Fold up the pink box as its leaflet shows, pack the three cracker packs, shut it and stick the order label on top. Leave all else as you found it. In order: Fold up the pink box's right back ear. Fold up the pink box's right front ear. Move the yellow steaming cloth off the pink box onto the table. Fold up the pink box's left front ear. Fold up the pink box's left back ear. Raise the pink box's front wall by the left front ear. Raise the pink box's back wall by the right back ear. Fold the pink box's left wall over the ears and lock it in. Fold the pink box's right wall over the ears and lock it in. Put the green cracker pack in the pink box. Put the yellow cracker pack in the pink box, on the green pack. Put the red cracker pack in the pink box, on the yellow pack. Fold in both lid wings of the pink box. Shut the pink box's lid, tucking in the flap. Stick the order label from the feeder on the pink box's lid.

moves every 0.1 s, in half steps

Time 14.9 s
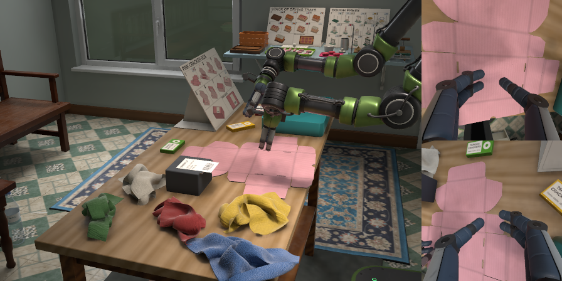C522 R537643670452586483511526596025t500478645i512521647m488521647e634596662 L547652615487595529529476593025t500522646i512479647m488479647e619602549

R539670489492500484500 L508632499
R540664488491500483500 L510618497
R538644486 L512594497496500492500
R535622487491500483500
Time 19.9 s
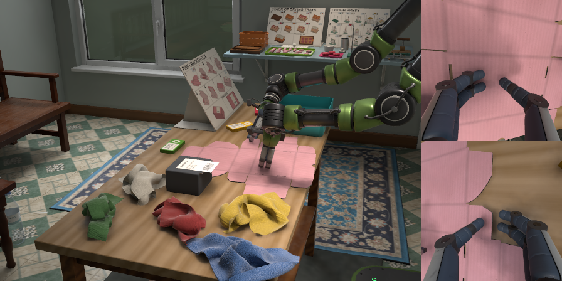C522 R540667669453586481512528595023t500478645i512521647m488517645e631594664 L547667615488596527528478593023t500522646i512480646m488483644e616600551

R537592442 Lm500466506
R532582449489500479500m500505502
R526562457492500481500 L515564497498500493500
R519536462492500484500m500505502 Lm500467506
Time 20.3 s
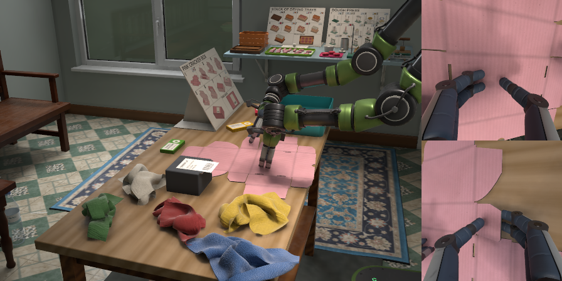C522 R540665664454587481513528595026t500478645i512523647m488521647e631595662 L547667615488596527529477593024t500522646i512480646m488482644e616601551

R511516456i500498499m500502501
R506506439492500484500m500499500
R498514418494498485500i500497499
R492532395
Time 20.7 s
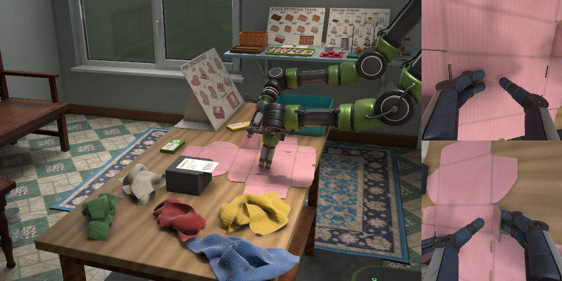C522 R537657656454587480513528595026t500478645i512522647m488522647e634598658 L547667615488596527529478593024t500522646i512480646m488482644e616601551

R494574392
R506628404495500484500
R516650429i500499500
R526640457i500501500
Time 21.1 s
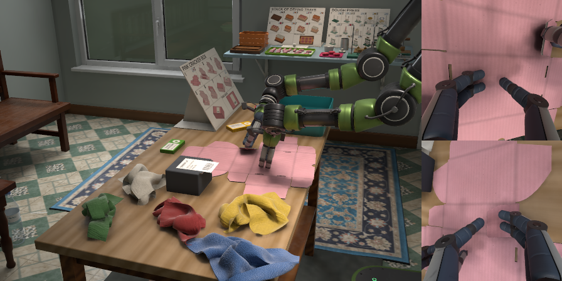C522 R534663643454587480512528595025t500478645i512520646m488521647e633598653 L547667615488596527529478593024t500522646i512480646m488482644e616601551

R528616476493500482500
hold
hold
R535592487
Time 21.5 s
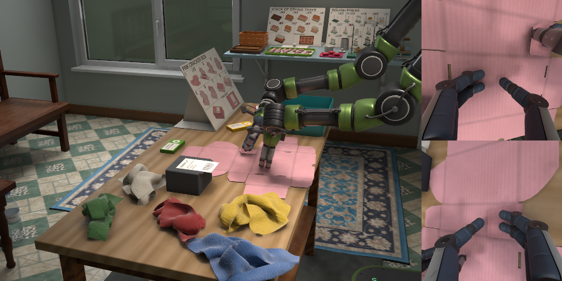C522 R534664642454587480512528595024t500478645i512521646m488519645e631597653 L548667615488596527529478593024t500522646i512480646m488481644e616600551

Rm500502502 Lm500468506
R537592488
R537594491m500503502 Lm500469507
R536594492m500504503
R536592492m500505504
R537560498497502480500
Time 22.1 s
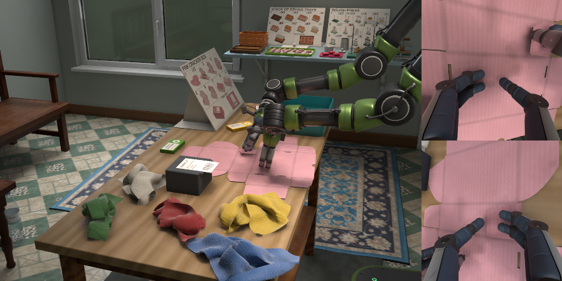C522 R534665643454587481512528595023t500478645i512521646m488517644e631597653 L548667615488596527529478593024t500522646i512480646m488482644e616600551

R541512506503504477500m500508505
R558474517506506472500 L516564495
R579454525504506468500m500506502 L516564495
R602468531502504468500m500501500
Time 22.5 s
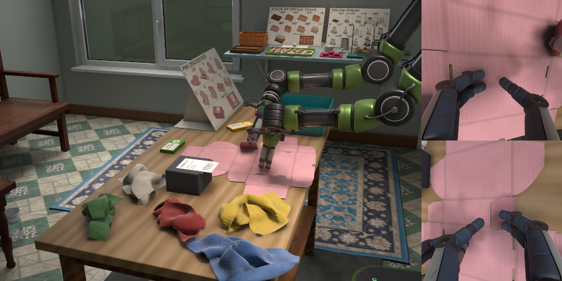C522 R540657644460590484516523596027t500478645i512521646m488524649e638600651 L547667615488596527528478593023t500522646i512480646m488483644e616601551

R617488535497502475500m500498498
R628508537495500484500m500496498 Lm500466507
R632522541493500490500
R635524541492498494500
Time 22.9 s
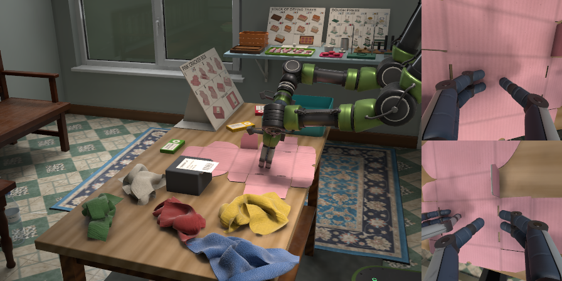C522 R558653649468593484519523595026t500478645i512521646m488522647e652606650 L547667615488596527529478593023t500522646i512480646m488483644e616601551

R635530541492498497500 Lm500466506
R630542537491496498500 Lm500465506
R622558535491496498500
R598570527491498498500
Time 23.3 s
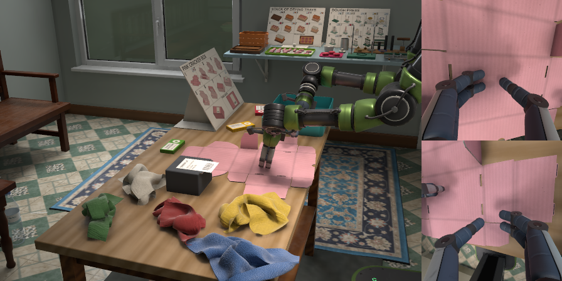C522 R580658655469593479518527595025t500478645i512521646m488521647e667609646 L547667615488596527529478593024t500522646i512480646m488482644e616601551

R562572518493498500500
R530562508494498501500
R506544502
R496528499
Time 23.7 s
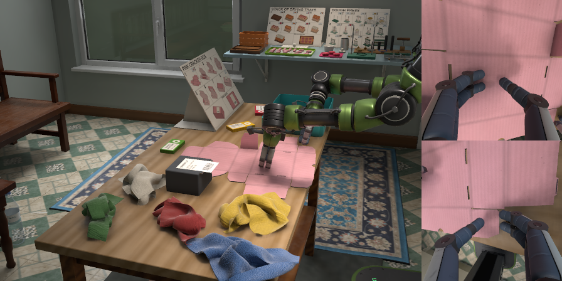C522 R588666656469592476517530594025t500478645i512521646m488521647e672609644 L548667615488596527529477593024t500522646i512480646m488482644e616601551

R492518497
R493514490
R490514480
R490510477 L516566495
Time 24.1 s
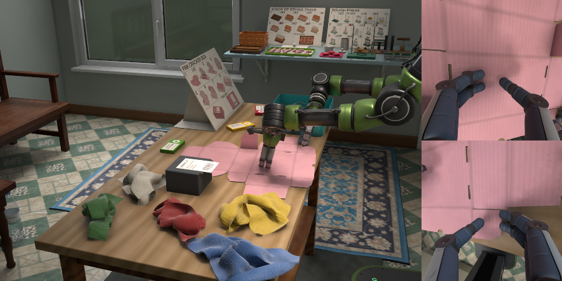C522 R587666654469592476517530594025t500478645i512521646m488521646e672609644 L548667615488596527529478593024t500522646i512480646m488482644e616600551

R491508483
R491498485500502500500
R490484487501502498500m500494499
R488470483511504496500m500491498 Lm500467506
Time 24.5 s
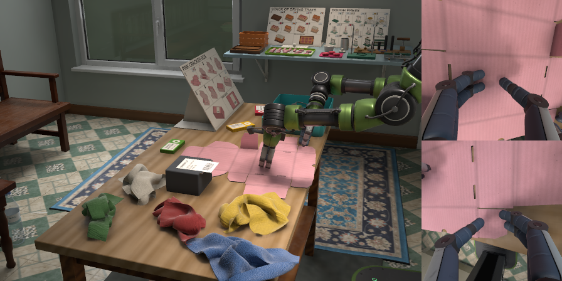C522 R587665652470593478517529594030t500478645i512521646m488530648e673609643 L548667615488596527529478593024t500522646i512480646m488482644e616601551

R485458476522506494500m500487497
R483460469532508492500m500484497
R482466464535510491500m500482496
R483476469529508492500m500479495 Lm500467506
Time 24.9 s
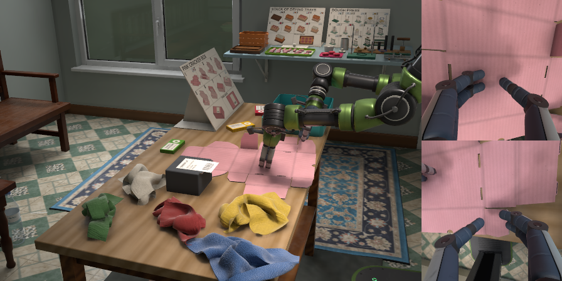C522 R586658648473596492522514597031t500478645i512521646m488532648e676609642 L548667615488596527529478593024t500522646i512480646m488482644e616600551

R487490480518506496500m500478495
R497504513502502501500m500477494 Lm500468506
R511520564484498505500m500478494
R518528585474494508500m500481495
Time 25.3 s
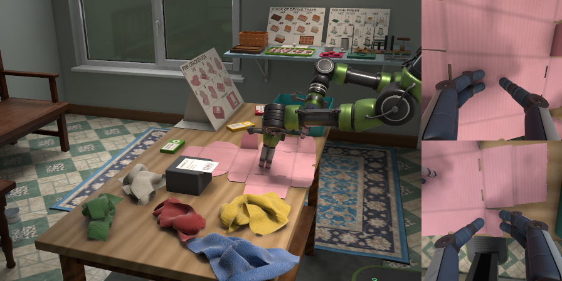C522 R585655649474597499523507597023t500478645i512521646m488517645e676609642 L548667615488595527529477593024t500522646i512480646m488482644e616601551

R515526569478496506500 Lm500468507
R507516540m500506502
Rm500513504
Rm500513504
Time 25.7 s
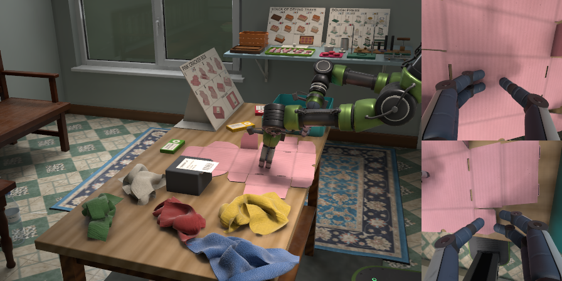C522 R588657656472595489521517596021t500478645i512521646m488512644e675609642 L547667615488596527529478593023t500522646i512480646m488483644e616601551

R495510506m500508502
Rm500504501
R497534510492498501500
R501576516478494506500
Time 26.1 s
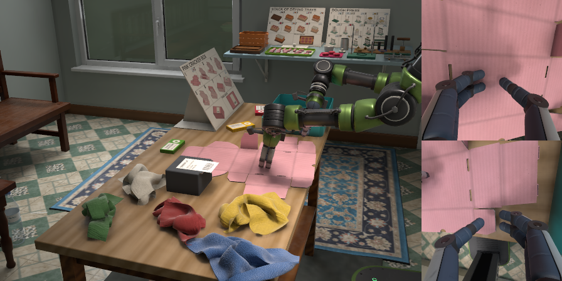C522 R588657657471595489521518596025t500478645i512521646m488520646e674609643 L547667615488596527529478593023t500522646i512480646m488483644e616601551

R500590513472492506500
R498570503476494505500
R491536488
R486516472
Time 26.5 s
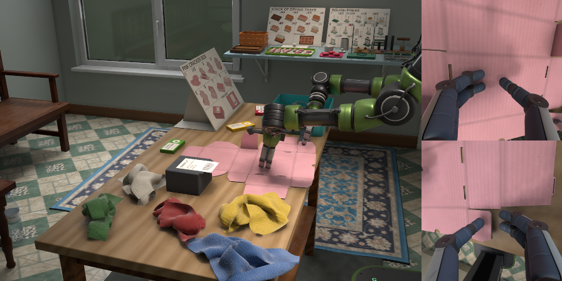C522 R588666657470592477517529594025t500478645i512521646m488521646e671609645 L547667615488596527529478593023t500522646i512480646m488482644e616600551

R486508466
R488500470
R489486479 L518566496
R489466481
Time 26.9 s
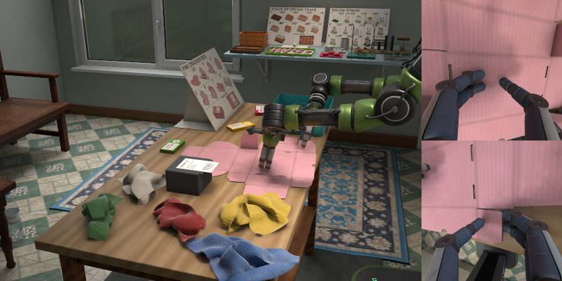C522 R587665652470592476517530594025t500478645i512521646m488521646e672609644 L547667615488596527529478593023t500522646i512480646m488482644e616601551

R485454471
R481448453
R475458428i500499500
R469478406
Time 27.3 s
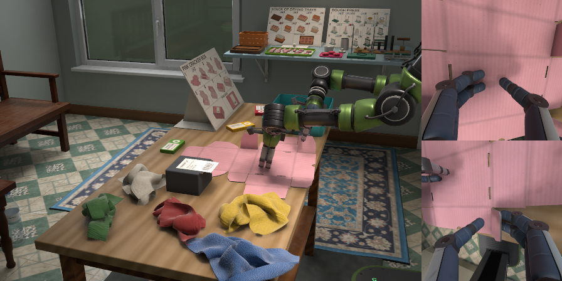C522 R585657645470592476517530594026t500478645i512522647m488521646e674609643 L547667615488596527529478593023t500522646i512480646m488482644e616601551

R470514401
R473560414i500498500
R479580441i500499500
R488572470
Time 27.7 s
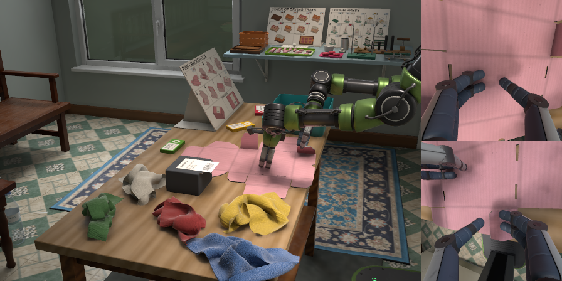C522 R581661631470592476517530594025t500478645i512521647m488521646e675609642 L547667615488596527529478593023t500522646i512480646m488482644e616601551

R493546492499500502500
hold
R490500507503502500500 L513544490
R476474512510502497500 L505504481501502496500
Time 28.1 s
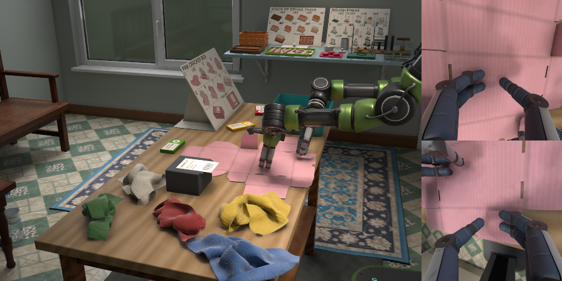C522 R581664630469592476517530594024t500478645i512521647m488520646e675609642 L548667615488596527529478593024t500522646i512480646m488482644e616601551

R453456512514504495500m500501501 L496478456500502497500m500468506
R428454508514504495500m500501501 L485466421496500499500
R409472501510502493500 L484474392490500497500m500498500
R393504498506502492500 L490490369480498493500m500520497
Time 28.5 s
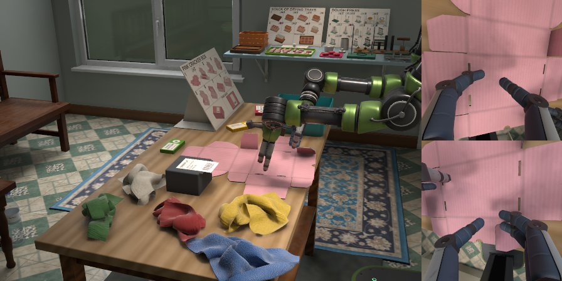C522 R572657631471594483520523595025t500478645i512521647m488521647e668609643 L546659606486595526530479593038t500522646i512480646m488453651e619603546

R389536500500500490500 L494502360474498488500m500524496
R392564506494500488500 L497508354468496486500m500519496
R412580506491500488500 L498514352467496484500
R449590504 L497520349468496486500
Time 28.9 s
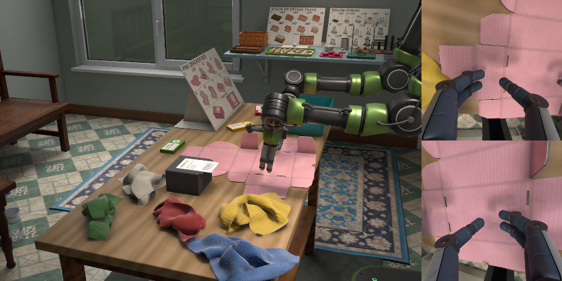C522 R556661631475595482520523595025t500478645i512521647m488521647e649605646 L545656584490599514528490596026t500522646i512480646m488477647e621604541

R482590501496500489500 L495526352474496488500
R503582500 L490532361483498489500
R511568499499500492500 L491534384
Rm500501500 L491532417
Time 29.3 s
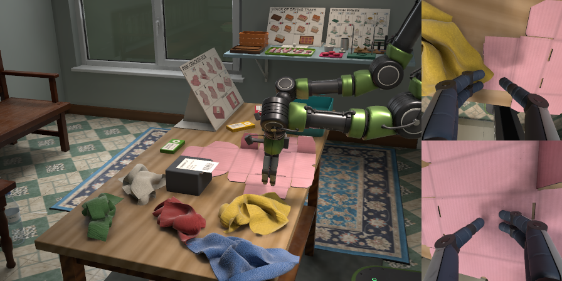C522 R552667632476595481521524595024t500478645i512521647m488518645e643603647 L544658562493600503526499597026t500522646i512480646m488478647e620604537

L491530450496500495500
Rm500506503 L494528475
R511548496m500508504
Ri500502501m500509505
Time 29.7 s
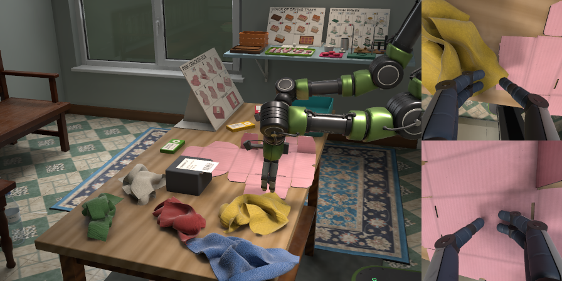C522 R553667632477595482521523595021t500478645i512519646m488515643e643603647 L543658556493600502526500597025t500522646i512480646m488478647e619603536

Rm500511506
Ri500503501m500512506
Ri500503502m500513507
Rm500515507
Rm500516507
Ri500503501m500517507 L499522502
Rm500518507
Ri500503501m500519507
Ri500503501m500520508
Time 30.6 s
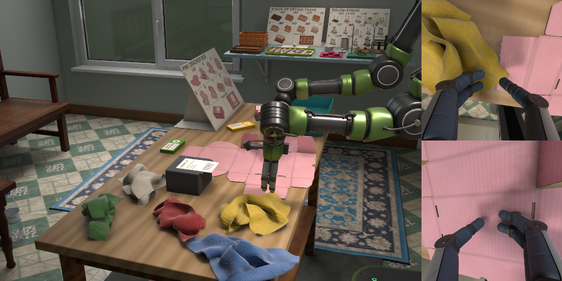C522 R553667632477596482521523595023t500478645i512521647m488516644e643603647 L543658555493600502526500597025t500522646i512480646m488478647e619603536

Rm500521508
Ri500503501m500522508
Rm500523507
Rm500524507 L500526500t500505500i500495500m500496500
Ri500502500m500525507 L500534490t500513500i500487500m500488500
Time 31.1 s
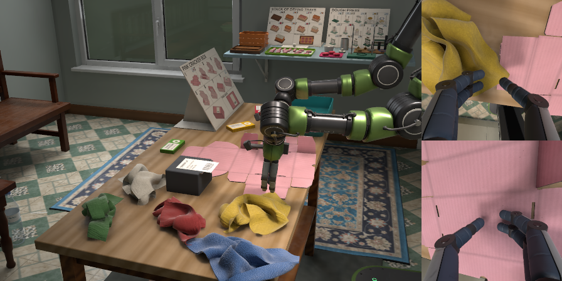C522 R553667632477596482521523595023t500478645i512522647m488516645e643603647 L543658555493600502526500597027t500523646i512479646m488478647e619603536

Rm500526507 L501544483t500514500i500485500m500486500
Rm500527507 L501550483
Ri500501500 L501554488498498493500t500505500i500494500
Rm500528506 L504556495
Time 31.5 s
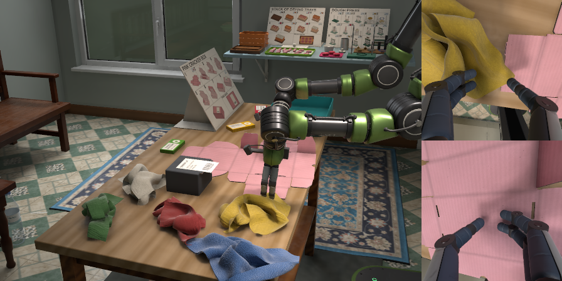C522 R553667632477596482521523595024t500478645i512523647m488517645e643603647 L543661553493600502526500597054t500536646i512465646m488465647e619603535

Ri500499499m500529506 L503558500
Ri500498499 L504562501
Ri500498500m500530506 L506562502
Rm500531506 L506554502
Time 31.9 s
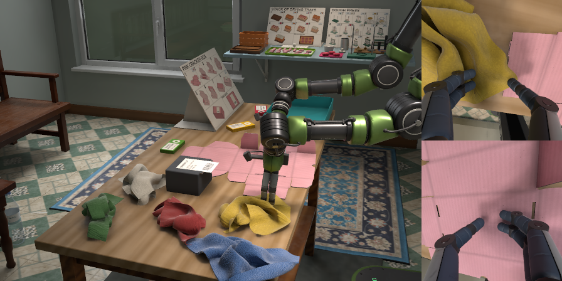C522 R553667632477596481521523595024t500478645i512522646m488517645e643603647 L543666552493600501525501597055t500537646i512464646m488464647e618603535

hold
Rm500532505
hold
Rm500533505 L504532501
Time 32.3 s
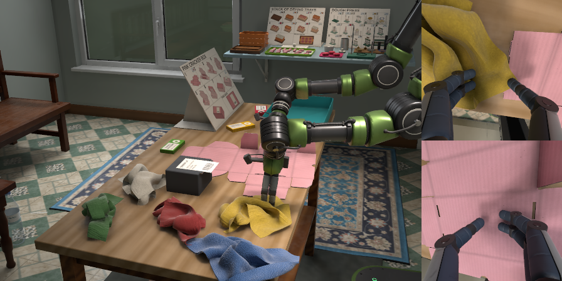C522 R552667632477596481521524595024t500478645i512521647m488518645e643603647 L543668552493600501525501597055t500537646i512464646m488464647e618603535

Lt500501500
Rm500533505
Lt500496500i500504500m500504500
Rm500533505 L506536502t500495500i500505500m500505500
L506540502
Rm500534505 Lt500495500i500505500m500505500
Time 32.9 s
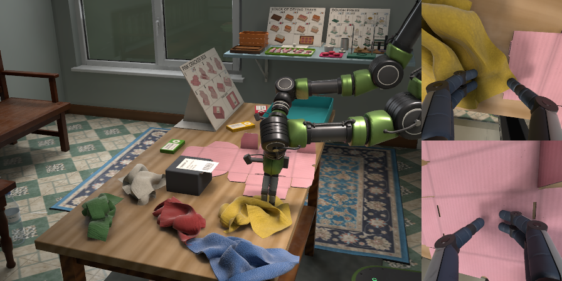C522 R552667632477596481521524595024t500478645i512521647m488518645e643603647 L543668552493600502525500597050t500535645i512468646m488468647e618603535

L506540499t500495500i500505500m500505500
L506540499498500493500m500505500
Li500505500m500505500
Rm500534505 Li500504500m500505500
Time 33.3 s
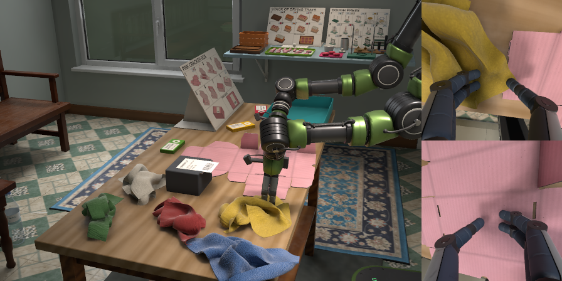C522 R552667632477595481521524595024t500478645i512521647m488518645e643603647 L543668553494600503525499597044t500534645i512473646m488473647e618603535

Rm500535505 Li500504500m500505500
Lt500500501i500504500m500505500
Li500504500m500505500
Li500504500m500505500
